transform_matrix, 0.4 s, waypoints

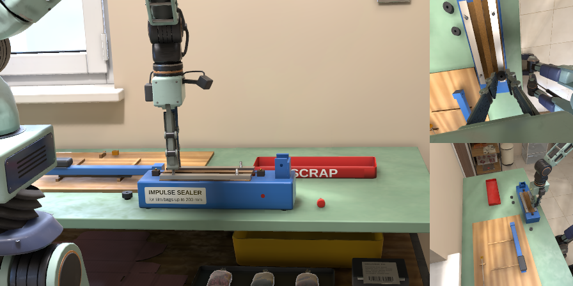R 358 -262 114, 0 1 -100, -99 -12 0, 22. Base. Camera -1110 -613 504, 96 17 -23, 16 -99 -5
matrix: 0.121 -0.993 -0.001 0.358 -0.993 -0.121 0.005 -0.262 -0.005 0.000 -1.000 0.114; gripper: 0.022
base: 0.000 0.000 0.000

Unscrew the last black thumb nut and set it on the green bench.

matrix: -0.158 -0.988 -0.002 0.358 -0.988 0.158 0.005 -0.240 -0.004 0.002 -1.000 0.137; gripper: 0.015
